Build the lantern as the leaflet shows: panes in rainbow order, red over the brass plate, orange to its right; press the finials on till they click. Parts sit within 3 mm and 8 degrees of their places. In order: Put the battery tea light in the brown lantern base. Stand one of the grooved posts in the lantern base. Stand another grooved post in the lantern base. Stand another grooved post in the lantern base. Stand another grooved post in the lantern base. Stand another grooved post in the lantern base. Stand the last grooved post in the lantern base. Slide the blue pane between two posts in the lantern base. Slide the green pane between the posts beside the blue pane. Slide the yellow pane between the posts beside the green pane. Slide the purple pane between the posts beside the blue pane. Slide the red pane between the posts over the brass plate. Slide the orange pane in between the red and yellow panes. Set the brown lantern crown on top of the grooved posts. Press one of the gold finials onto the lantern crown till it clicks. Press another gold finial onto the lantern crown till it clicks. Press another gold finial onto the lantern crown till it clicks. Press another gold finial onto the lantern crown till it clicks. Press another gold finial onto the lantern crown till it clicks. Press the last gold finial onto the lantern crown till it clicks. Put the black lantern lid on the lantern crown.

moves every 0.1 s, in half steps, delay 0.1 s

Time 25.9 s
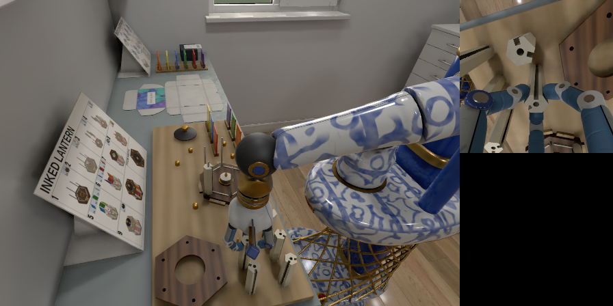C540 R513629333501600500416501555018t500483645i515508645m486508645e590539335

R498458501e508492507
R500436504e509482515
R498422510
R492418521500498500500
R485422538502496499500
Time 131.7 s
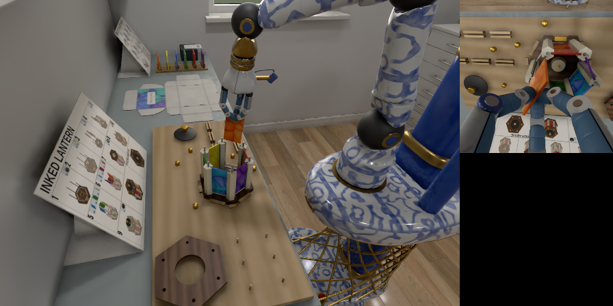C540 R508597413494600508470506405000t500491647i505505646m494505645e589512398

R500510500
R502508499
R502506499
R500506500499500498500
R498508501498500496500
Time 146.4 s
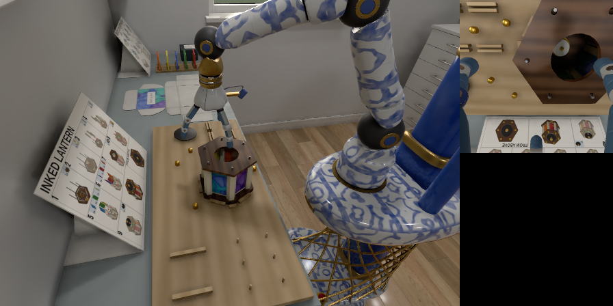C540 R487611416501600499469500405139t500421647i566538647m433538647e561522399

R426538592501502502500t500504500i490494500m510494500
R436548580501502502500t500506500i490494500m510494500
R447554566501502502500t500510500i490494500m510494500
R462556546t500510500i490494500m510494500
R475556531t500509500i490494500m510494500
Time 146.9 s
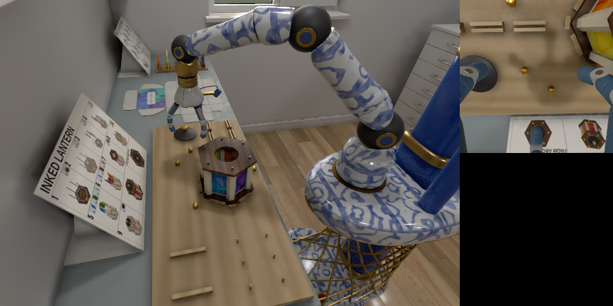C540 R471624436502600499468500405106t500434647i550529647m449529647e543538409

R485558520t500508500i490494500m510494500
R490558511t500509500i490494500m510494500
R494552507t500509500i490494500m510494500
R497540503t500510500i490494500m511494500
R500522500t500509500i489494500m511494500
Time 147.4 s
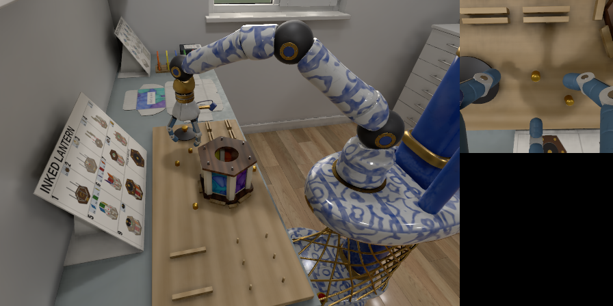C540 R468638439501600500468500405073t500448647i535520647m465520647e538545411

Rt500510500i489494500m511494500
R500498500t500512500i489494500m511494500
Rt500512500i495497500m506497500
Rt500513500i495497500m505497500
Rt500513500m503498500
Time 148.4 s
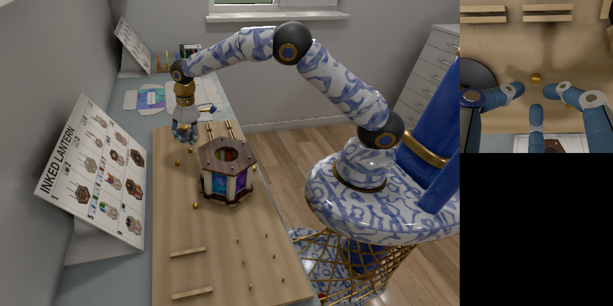C540 R468639439500600500468500405024t500477646i516509645m484509645e537545411

Rt500499500i502501501m498501501
Rt500496503i508504504m492505504
Ri511506505
R500506500500502500500t500498501m495503502
R503520501
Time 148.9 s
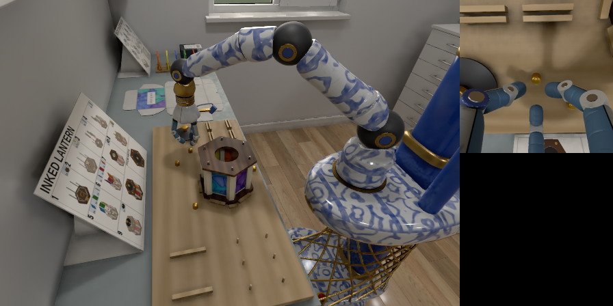C540 R468639439500600500467500406029t500477647i519511647m481511647e537545411

R503530501
R503534501
R502534499t500505500i495497500m505497500
R502532499t500511500i490494500m510494500
R500522500t500509500i492496500m508496500
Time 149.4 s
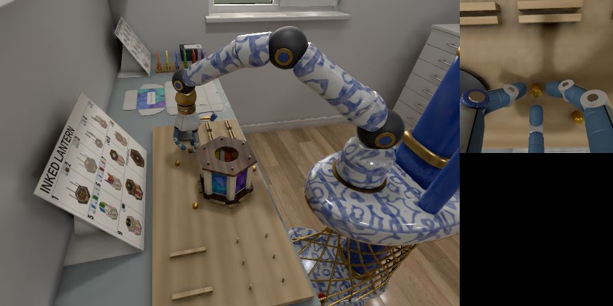C540 R469648439501600500467500406020t500482647i516509647m484509647e535549412

Rt500508497i489494495m511494495
Rt500516491i478488485m522488485
Rt500522486i471483477m528483477
Rt500522486m529484477
Rt500524485i470483475m531483475
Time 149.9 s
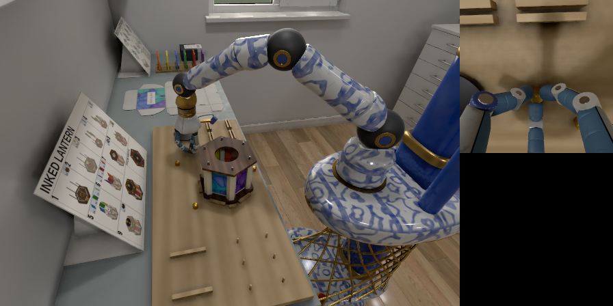C540 R469649439500600500467500406009t500487645i511506645m489506646e535549412

Rt500524484i470482474m532483474
R500490500t500525484i469481473m532483473
R500470500
R502448495
R507428486
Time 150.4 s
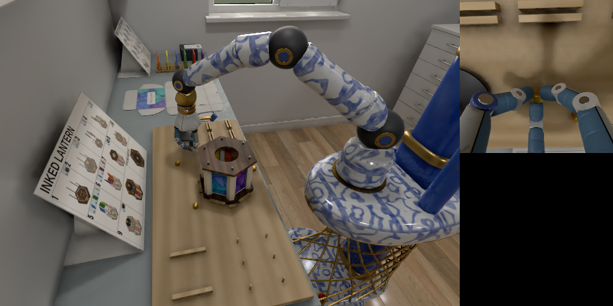C540 R469643439500600500467500406009t500488645i511506645m489506645e537546412

R513420472e528456474
R523418454
R532420432
R541424417
R543430412498500501500
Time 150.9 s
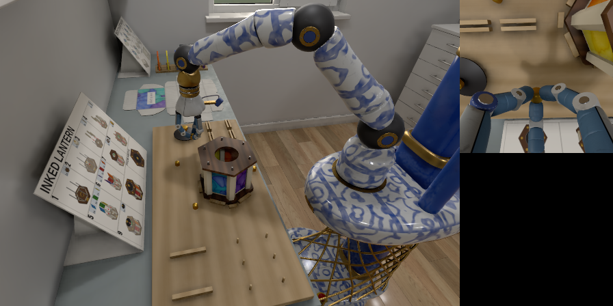C540 R476622425500600500467500406009t500488645i511506645m489506645e549531402

R543434412
R538444421
R530460437
R520482458
R511508475
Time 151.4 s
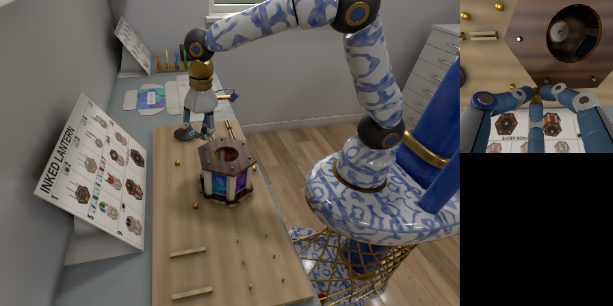C540 R485609406499600500467499406009t500488645i511506645m489506645e562522395

R506518489
hold
R500502500498500501500
hold
hold
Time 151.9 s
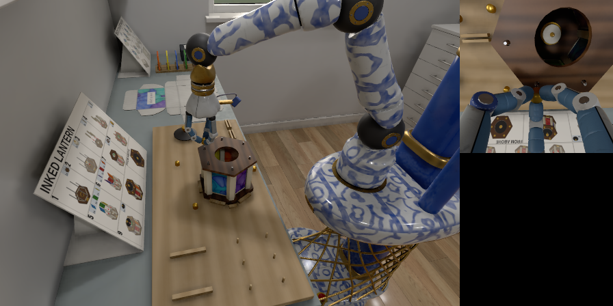C540 R485612405499600499467498406009t500488645i511506645m489506645e562522395

R500502500
R500506500
R500510500503500501500
R500510500
R500510500
R500512500
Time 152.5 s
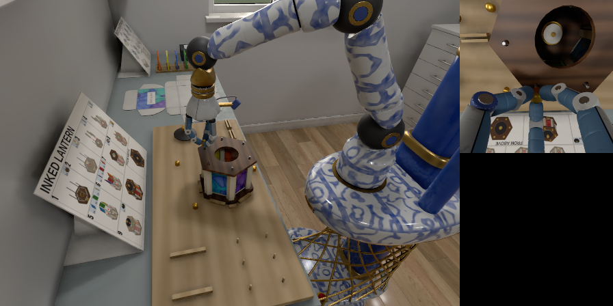C540 R485614405498600500467499406009t500488645i511506645m489506645e561522395

R500512500
R500510500
R500510500
hold
hold
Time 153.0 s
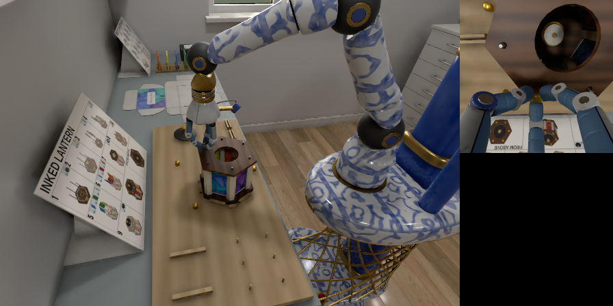C540 R485617405499600500467499406009t500488645i511506645m489506645e560523395

hold
R500510500
R500522500
R500524500
R498524501i468482473m532482473
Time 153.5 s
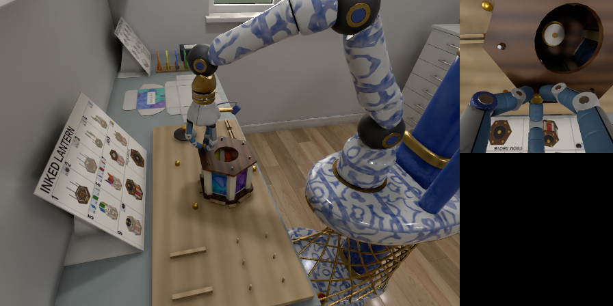C540 R485618405498600500467499406008t500488645i511506645m489505645e560523395

Rt500525483i467481472m532482472
R497518499
R497506499
R498496501
R498496501
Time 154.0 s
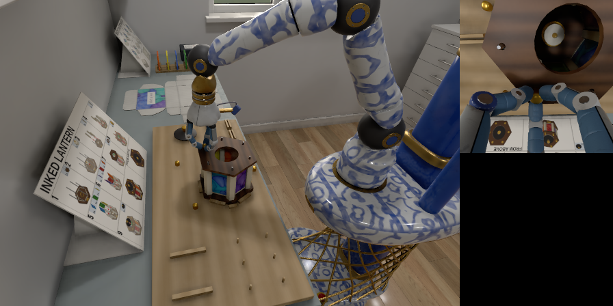C540 R485618405498600500467499406008t500488645i511506645m490505645e560523395

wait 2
Rt500514492i481490488m518490488
R498500501t500501500i499500500m501500500
Rt500499500i501500500m499500500
R500502500t500499500i501500500m499501500
Rt500499499i501500499m499501499
Rt500498499i501501499m498501499
hold
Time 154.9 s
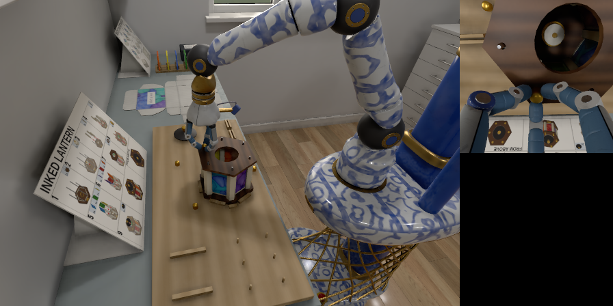C540 R485618405498600500467499406015t500484645i514507646m487507645e560523395

R500496500
R500480500t500501500
R498464501t500499501i502501501m498501501
R495454504500502500500t500498501i502502501m497502501
R488454508500506500500t500494502i504503501m495504502
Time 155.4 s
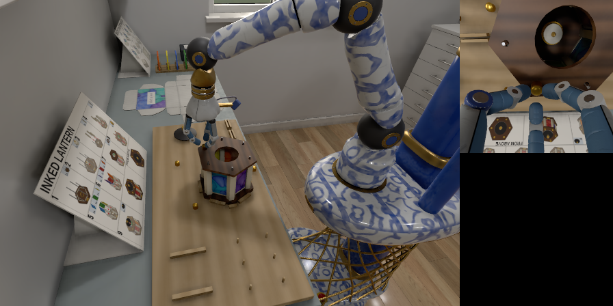C540 R485611405498600500466499406019t500483645i516509646m485508645e562522395

R474480516499512498500m495503501
R457508526499520498500i503502501
R438532538499528498500t500498500i502501500
R429548546500534500500
R429560546500534500500
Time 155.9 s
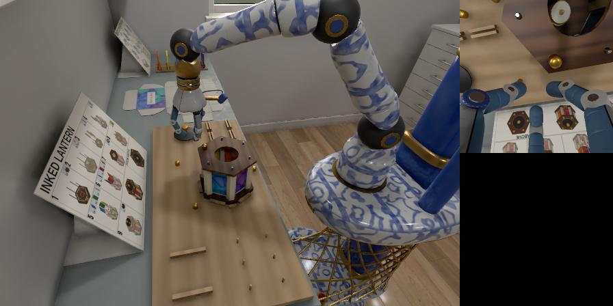C540 R472614413500600500447500415029t500477647i520511646m480511646e549531397

R433564542500532500500
R451562532500524500500
R467558520501516502500
R481556511501510502500e475534498
R486556509501506502500e480530496
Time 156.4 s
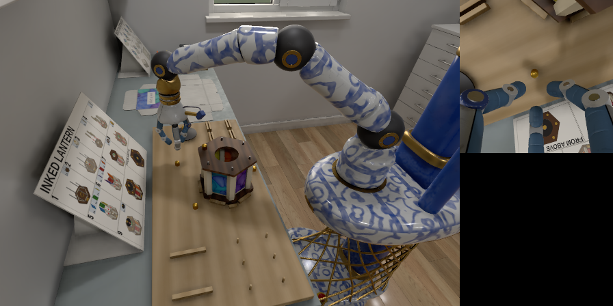C540 R460630421501600500431501428030t500477647i520511646m480511646e535547401

R492550506
R496538502
R500522500
hold
hold
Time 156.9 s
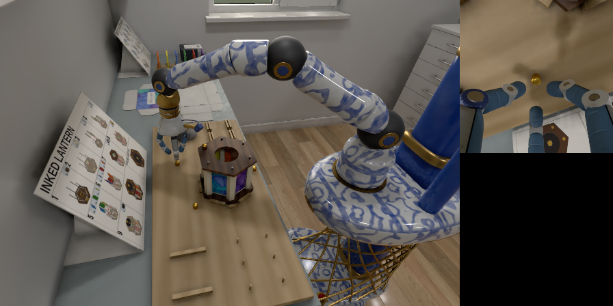C540 R459639422501600500430501428030t500477647i520511646m480511646e533550401

hold
hold
R500514500500502500500
R502528499
R502534499
R503534501t500503500i498499500m502499500
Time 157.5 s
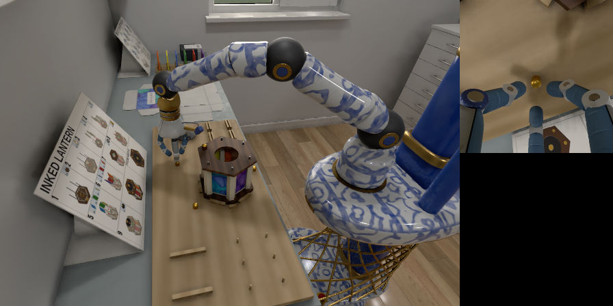C540 R459643421501600500430501429030t500477647i520511646m480511646e532552401

R501532502t500508500i493496500m507496500
R500528500t500512500i490494500m510495500
R500516500t500503499i496498499m504498499
Rt500512494i484491491m516491491
Rt500521487i474485481m526485481
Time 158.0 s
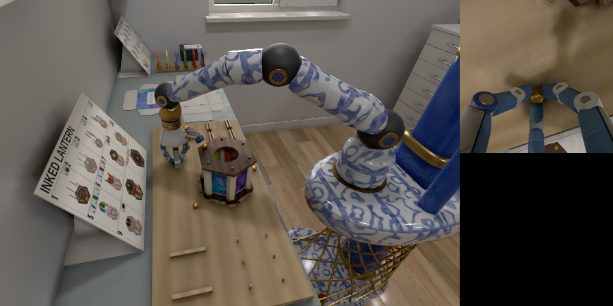C540 R459649421501600500430501429013t500486646i513507646m487507646e530554401

Rt500527483i468482473m532482473
Rt500526483i468482473m532482473
hold
R500496500
R500480500i469481473
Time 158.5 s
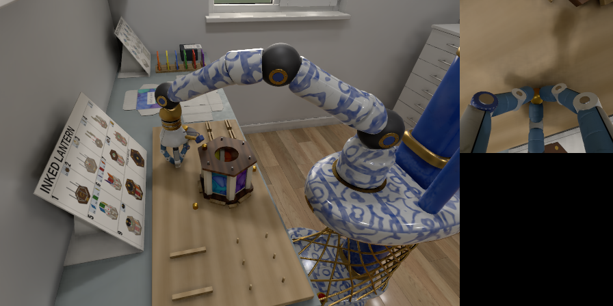C540 R459649422501600500430501429009t500488645i511507645m489506645e530554401

R502460499
R505438496
R507424492
R516420482
R526422470
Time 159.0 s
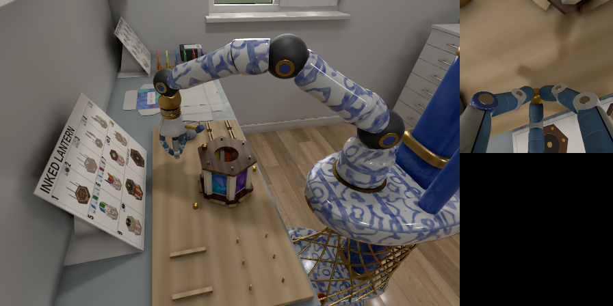C540 R461635420500600500430500429009t500488645i511506645m489506645e536545399

R541422455500500500500
R554424442
R566432428
R569444421500500500500
R569450421
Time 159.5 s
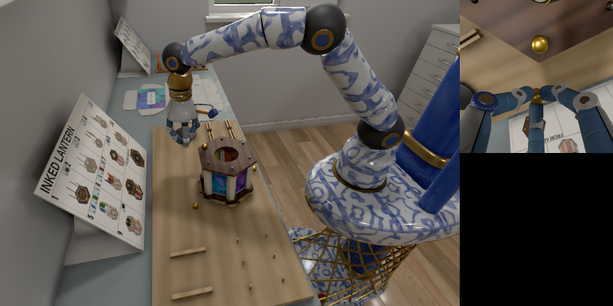C540 R474615405499600500430500429009t500488645i511506645m489506645e553528391

R567454425
R555472437499500498500
R541496455
R524516471
R511528486
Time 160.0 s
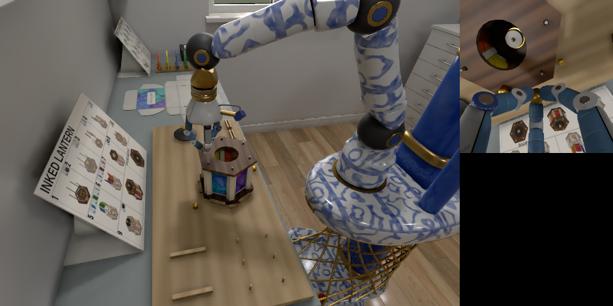C540 R488608389498600501430499429009t500488645i511506645m489506645e566520388

R505522496
hold
hold
hold
hold
R500504500
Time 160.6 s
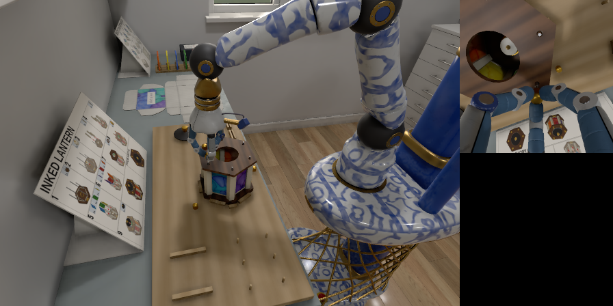C540 R489612388499600500430500429009t500488645i511506645m489506645e566520388

R500510500
R500512500499500498500
R500512500
R500510500
R500510500
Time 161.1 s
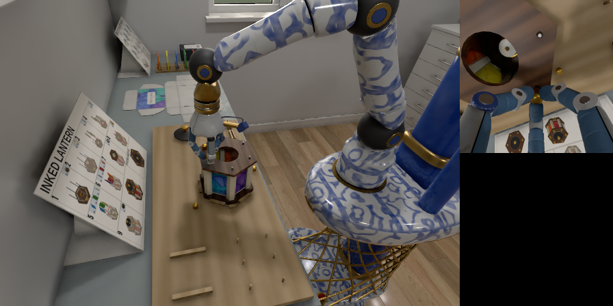C540 R489615388500600500430500429009t500488645i511506645m489506645e564521387

R500510500
R500510500
R500506500
hold
hold
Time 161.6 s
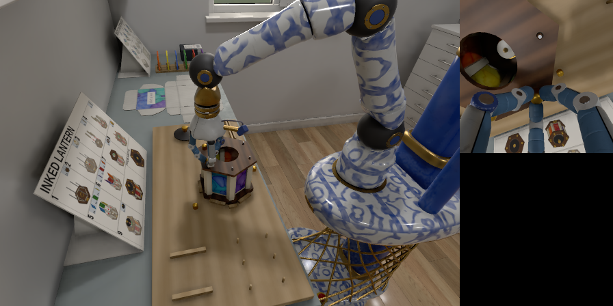C540 R489617388500600500430500429009t500488645i511506645m489506645e564521387

R500512500e496504491
R500522500
R500522500t500526483m532483474
R498524501m532482473
hold
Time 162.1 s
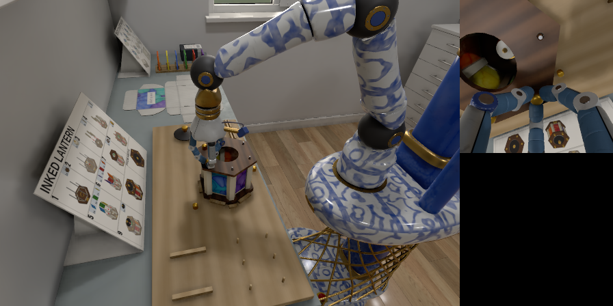C540 R490618388499600500430499429008t500488645i511506644m489506644e563522386

R497518499
R500506500
R500494500
R500494500
hold
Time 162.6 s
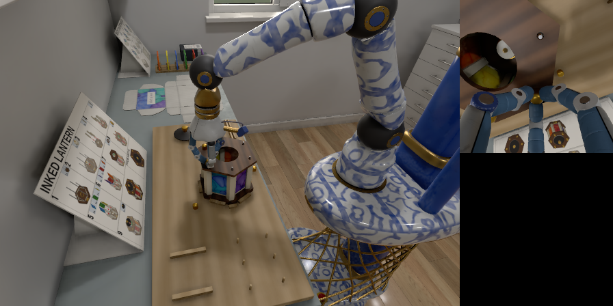C540 R489618388500600500430500429008t500488645i511507645m489506645e563522386

Ri468482473
hold
Rt500521487i475486481m525486481
R500498500t500507497i491494495m509495495
R500500500t500499500i501500500m500500501
Rt500499500m499501500
Rt500499499i501501499m499501499
R500502500t500499499i501501499m499501499
Rt500498500i501501500m499501500
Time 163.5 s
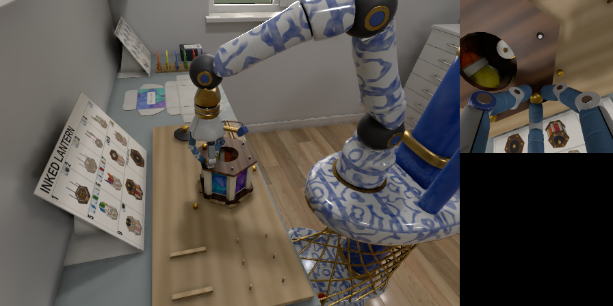C540 R489618388500600500430500429014t500485646i513508645m487507645e563522386

R500498500t500498500i501501500m499501500
R500482500t500499500i501500500
R501464502t500498501i502501501m498501501
R504454509t500498501i502501501m498502501
R508454523498504501500i502501501m498502501
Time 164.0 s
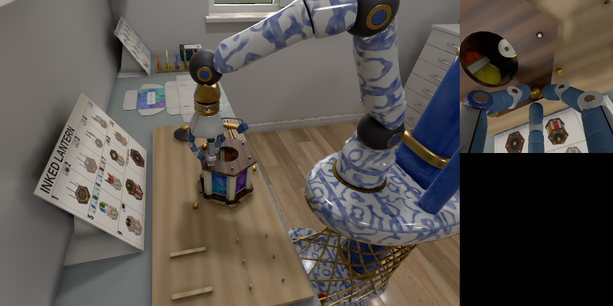C540 R489613388500600500430500429018t500482646i515509645m485508645e566520387

R517474545497510499500t500498500i502501501m498501501
R526496565496514500500
R533512586496516500500
R540516600493520499500
R543520606493522499500
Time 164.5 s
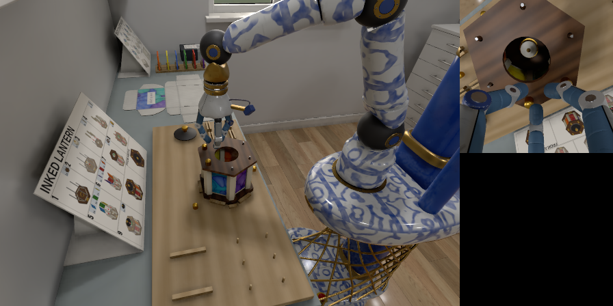C540 R496610405499600496422497437023t500480646i517510646m483509647e571517394

R541520607495522498500
R539526599495520498500
R535536585495518498500
R525544563497514499500
R517548541500510500500
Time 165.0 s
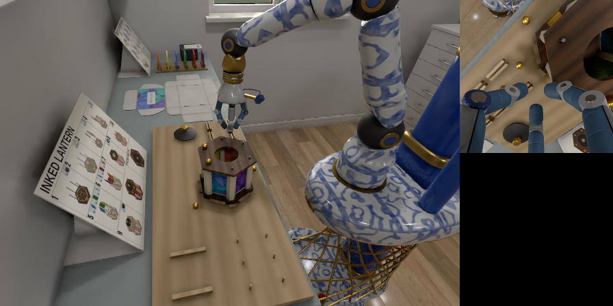C540 R506618430499599490412494453023t500480646i517510646m483509647e570518402

R510552522500506500500
R505554511
R501556502500502500500
R501556497
R500548496
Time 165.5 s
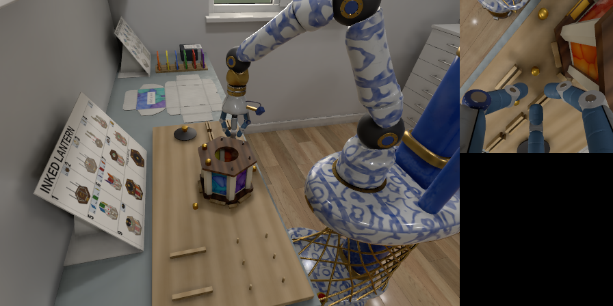C540 R508632434499599489410494457023t500480646i517510646m483509647e562522405

R500538496e479512497
R500520496
hold
R500500500
hold
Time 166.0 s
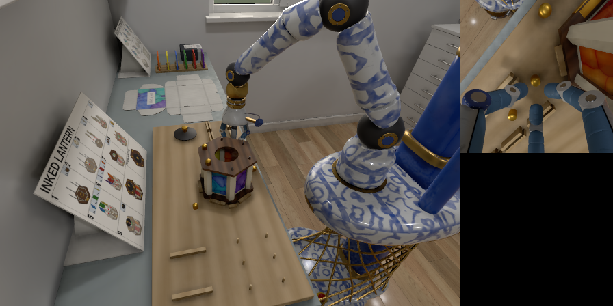C540 R508639433499599489410494457023t500480646i517510646m483509647e559524404

R500502500
R500512500
R499524498
R499530498
R499532498
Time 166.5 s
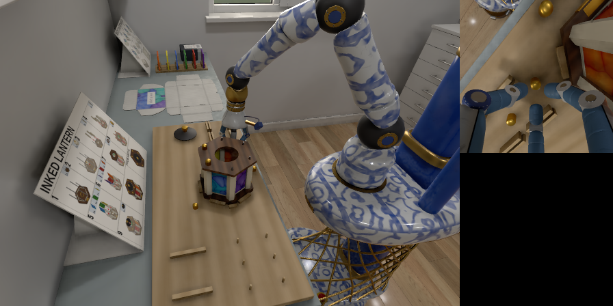C540 R508644433499599489410494457023t500480646i517510646m483509647e557525405

R499530498
R501526497t500502500i498499500m502499500
R501516497t500508500i496498500m504498500
R500508500t500504500m504498500
R500504500t500504500i496498500m505498500
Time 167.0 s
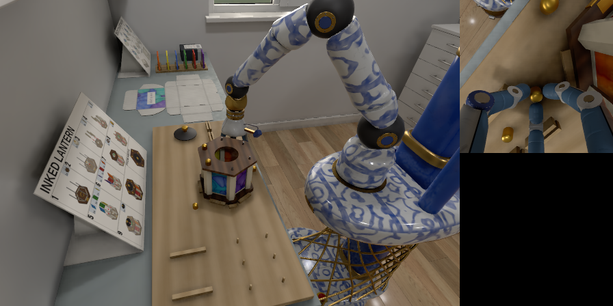C540 R508649433499599489410494457015t500485646i514508646m486508647e554528406

Rt500504500i496498500m505498500
Rt500501500i499499500m501499499
Rt500510495i486492492m514492491
Rt500519488i475485481m526485480
Rt500522486i473484478m528484478
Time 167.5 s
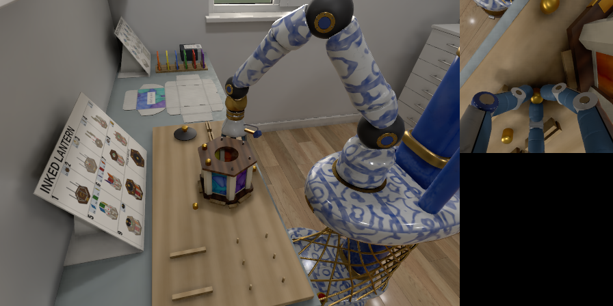C540 R508649432499599489410494457010t500488646i511507646m489506646e554528406

R500496500t500521487i474485480m526485480
R501480502t500521486i473484478m528484478
R502460504t500522485i472484477m529484477
R503440505
R502426504t500523485i471483475m530483475
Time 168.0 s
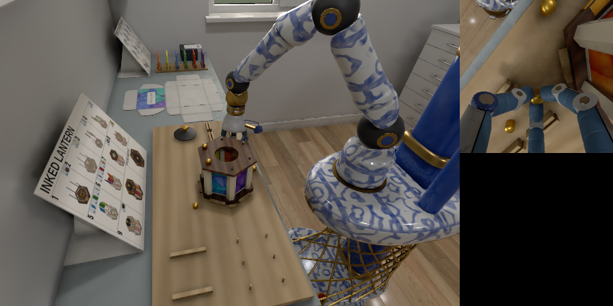C540 R508642433498599489410494457009t500489645i511507645m489507645e558524405

R504418498t500523485i470482474m531482474
R506418489t500524484m532482473
R509420472i469481473
R513420457
R518426439
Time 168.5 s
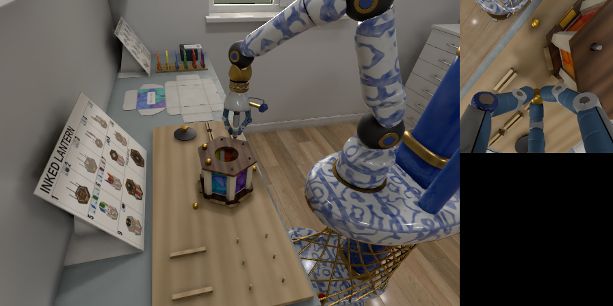C540 R510620428498599490410494457009t500489645i511507645m489507645e573516401

R521436426
R519456432
R514476445
R509500463
R504518480
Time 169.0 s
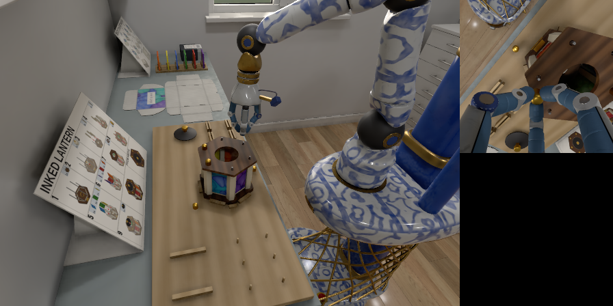C540 R515610412498599490410494457009t500489645i511507645m489507645e586512398

R501516493
R500506500
hold
R500500500
hold
R502504499
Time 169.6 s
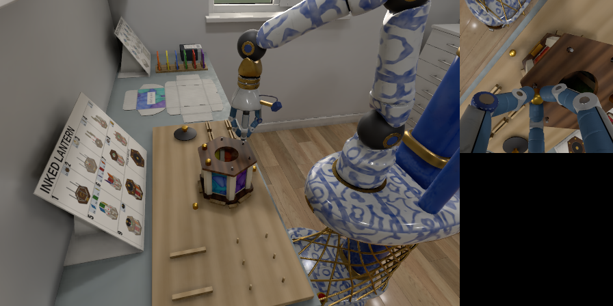C540 R515612411499599490410494457009t500489645i511507645m489507645e585512398

R502508499501498502500
R502512499
R502512499501500502500
R500510500
R500510500
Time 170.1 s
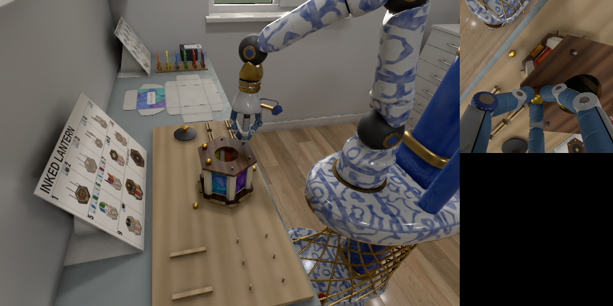C540 R515615411497599490410493456009t500489645i511507645m489507645e585512398

R500512500
R500510500
R500506500
hold
hold
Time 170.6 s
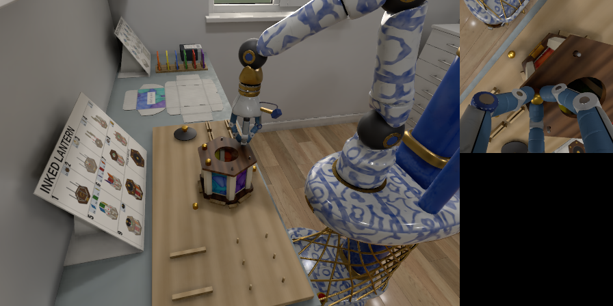C540 R515617411497599490410493457009t500489645i511507645m489506645e584513398

R500512500
R500522500
R500522500
R500522500502500499500t500524484m532481472
Ri468481473
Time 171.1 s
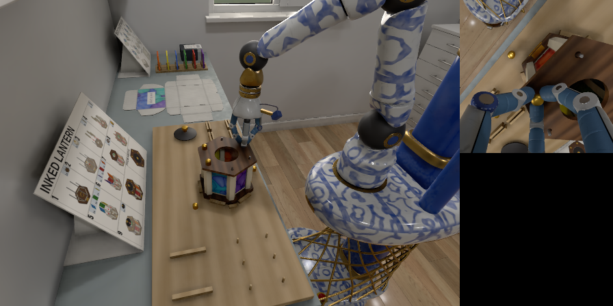C540 R516618411497600491410493457008t500489644i511507645m489507645e583513398

R497518499t500524484i468481472
R497506499
R500496500
R500494500
Rt500523485i471483475m531483474
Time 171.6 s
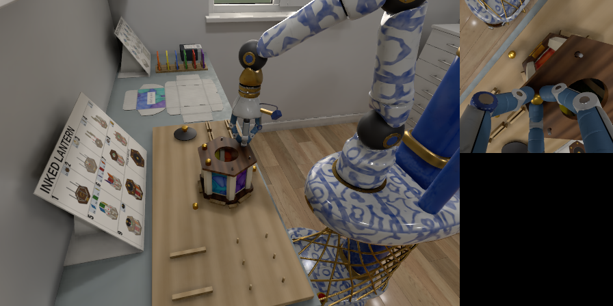C540 R515618411498600491410494456008t500489645i511506645m489506645e583513398

Ri471483476m530483475
Rt500525483i469481472m533482471
Rt500520488i475485481m526485480
R500500500t500507497i491494495m510495495
Rt500499500i500501500m499500500
R500502500t500499500i501501500m499501500
Rt500499499i501501499m499501499
Rt500498499i501501499m499501499
Ri502501500m499501500
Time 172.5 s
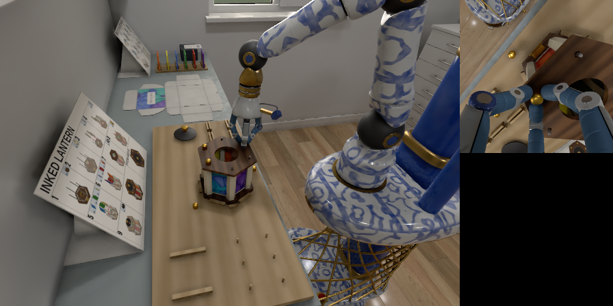C540 R515618411497600491410494456014t500486645i513508645m486507646e583513398

R500496500t500498500m499501500
R500482500t500499500m499501500
R500464500t500499501i501500501m498501501
R498454505t500498502i502501501m498501501
R495456513t500497502i502501501m498501501
